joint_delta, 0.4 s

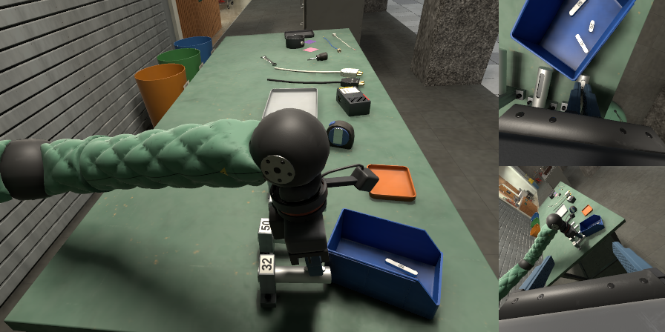R joints -10 48 47 144 -94 79 26, 493 -448 347, 75 45 -48, 26 -88 -41, 110. L joints 61 8 -67 89 -124 96 19, 768 -197 62, 10 -13 -99, -78 -63 0, 7. Torso joints 660. Camera 512 -354 454, 56 60 -57, 68 -73 -9

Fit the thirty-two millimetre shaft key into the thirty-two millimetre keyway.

L501500500501501501501513
